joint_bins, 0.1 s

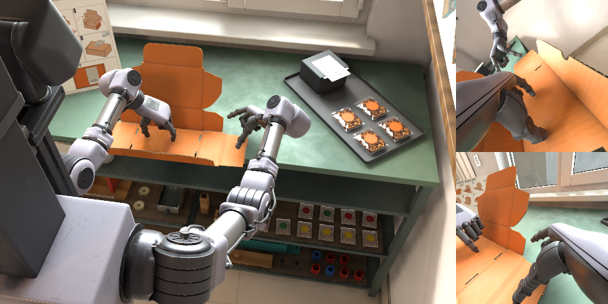R joints 48 12 53 60 -78 -11, 682 -211 834, -18 67 -72, 95 30 4, 71, tips 15 -12 123, 26 105 124, 5 43 74, -11 40 66, -27 37 60. L joints 53 -15 50 27 -91 -74, 645 18 817, 6 -1 -100, -4 100 -1, 46, tips 15 -3 124, 24 -85 125, 5 -43 73, -11 -41 64, -27 -38 58. Torso joints 357. Base. Camera -281 -364 1866, 64 12 -76, 16 -99 -2

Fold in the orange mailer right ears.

128 124 129 125 129 130 190 128 128 128 128 128 128 128 128 128 128 128 128 128 128 128 128 128 128 128 128 128 118 128 128 128 128 128 128 128 128 128 128 128 128 128 128 128 128 128 128 128
